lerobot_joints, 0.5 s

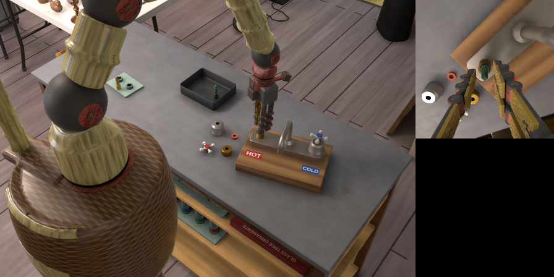R joints 17 35 41 80 0 25 -168, 579 -163 125, 0 0 -100, -49 -87 0, 29. Torso joints 431. Base. Camera -399 -636 1178, 57 40 -72, 54 -84 -4
{"j1.pos": 16.7, "j2.pos": 34.6, "j3.pos": 40.6, "j4.pos": 79.8, "j5.pos": 0.4, "j6.pos": 24.7, "j7.pos": -167.8, "grip.pos": 22, "t1.pos": 430.7, "forward.pos": 0.0, "left.pos": 0.0, "turn_left.pos": 0.0}

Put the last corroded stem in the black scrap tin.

{"j1.pos": 16.7, "j2.pos": 36.0, "j3.pos": 40.9, "j4.pos": 79.0, "j5.pos": 0.4, "j6.pos": 23.8, "j7.pos": -167.8, "grip.pos": 1, "t1.pos": 430.8, "forward.pos": 0.0, "left.pos": 0.0, "turn_left.pos": 0.0}
